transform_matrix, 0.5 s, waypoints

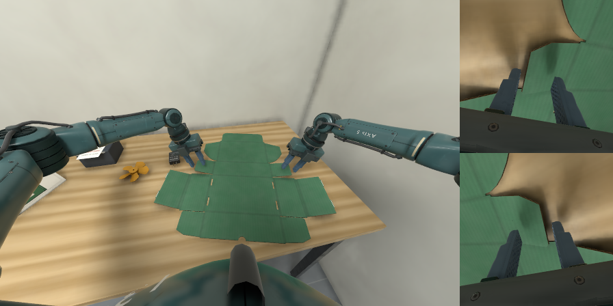R 556 -202 35, 1 30 -95, 0 -95 -30, 40. L 555 169 35, -1 -31 -95, 1 -95 31, 40. Base. Head 4 40. Camera 114 6 469, 76 5 -65, 7 -100 0
right matrix: 1.000 0.001 0.007 0.556 -0.001 -0.953 0.304 -0.202 0.006 -0.304 -0.953 0.035; gripper: 0.040
left matrix: 1.000 0.007 -0.008 0.555 0.004 -0.952 -0.307 0.169 -0.010 0.307 -0.952 0.035; gripper: 0.040
base: 0.000 0.000 0.000
head: 0.069 0.702

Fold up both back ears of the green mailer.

right matrix: 1.000 0.000 0.004 0.556 -0.002 -0.938 0.345 -0.202 0.003 -0.345 -0.938 0.024
left matrix: 1.000 0.006 -0.003 0.555 0.004 -0.940 -0.341 0.170 -0.005 0.341 -0.940 0.024
